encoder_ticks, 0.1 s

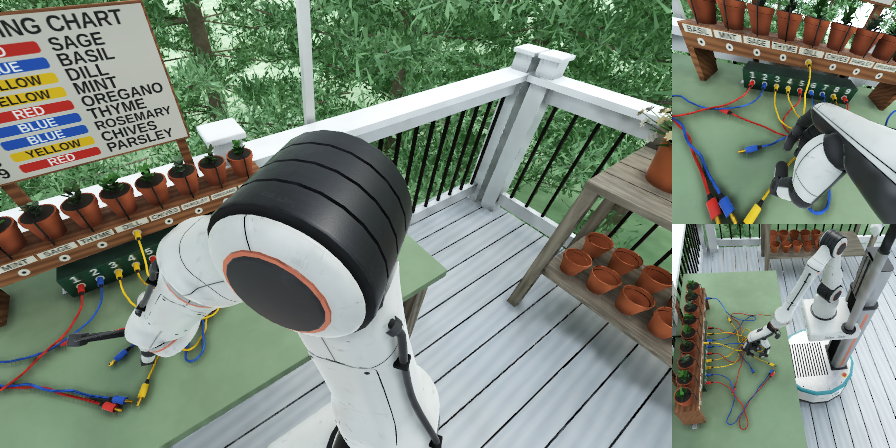R joints -34 8 136 -103 14 148, 506 289 40, 5 39 -92, 97 -25 -5, 10, tips 25 44 155, 25 90 157, 9 62 105, -14 57 94, -30 55 84. Torso joints 471. Base. Head -33 44. Camera 10 113 721, 61 -39 -69, -54 -84 0
1660,2134,3595,879,2212,3736,10,25,44,155,25,90,157,9,62,105,-14,57,94,-30,55,84,471,0,0,2048,1676,2548

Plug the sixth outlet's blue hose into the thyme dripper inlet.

1672,2136,3570,1102,2186,3488,10,25,43,155,25,90,156,9,61,105,-14,57,93,-30,55,85,471,0,0,2048,1676,2548
